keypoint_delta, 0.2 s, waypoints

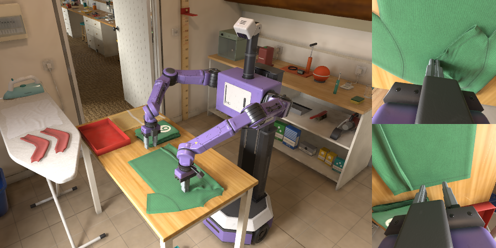R -196 886 1289, -7 100 -5, -80 -8 -60, 42. L -4 942 1006, -3 100 -2, 80 4 60, 2. Base. Camera 1763, 0 50 86, 100 0 0

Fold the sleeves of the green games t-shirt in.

R501500501498501498498500498 L483487487511502507478498482 B500500499
